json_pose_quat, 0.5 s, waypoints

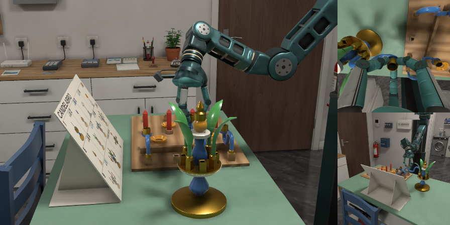R 533 -230 193, 6 8 -100, -91 -41 -8, 21, tips 0 -20 152, 14 8 152, -17 10 151. Base. Camera 1269 541 571, -61 -72 -32, -76 65 -1
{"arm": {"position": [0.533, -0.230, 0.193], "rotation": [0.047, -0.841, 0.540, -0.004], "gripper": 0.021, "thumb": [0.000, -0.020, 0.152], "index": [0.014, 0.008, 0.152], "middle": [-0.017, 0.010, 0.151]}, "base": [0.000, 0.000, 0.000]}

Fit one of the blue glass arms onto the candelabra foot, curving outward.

{"arm": {"position": [0.534, -0.230, 0.193], "rotation": [0.043, -0.840, 0.541, -0.006], "gripper": 0.043, "thumb": [0.000, -0.031, 0.152], "index": [0.025, 0.015, 0.152], "middle": [-0.026, 0.015, 0.152]}}
